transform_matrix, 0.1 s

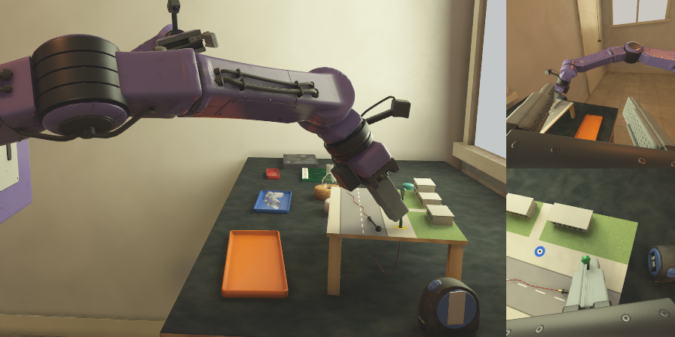R 760 -77 130, 59 14 -80, 24 -97 0, 1. L 427 262 381, 26 -96 -7, -93 -23 -29, 94. Camera 503 -851 340, 5 98 -19, 100 -5 1
right matrix: 0.774 0.235 0.587 0.760 0.187 -0.972 0.142 -0.077 0.604 0.000 -0.797 0.130; gripper: 0.001
left matrix: -0.261 -0.929 0.262 0.427 -0.140 -0.232 -0.963 0.262 0.955 -0.288 -0.070 0.381; gripper: 0.094

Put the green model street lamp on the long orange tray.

right matrix: 0.773 0.235 0.589 0.760 0.187 -0.972 0.142 -0.077 0.606 0.000 -0.796 0.130; gripper: 0.000
left matrix: -0.261 -0.929 0.262 0.426 -0.140 -0.231 -0.963 0.262 0.955 -0.288 -0.070 0.381
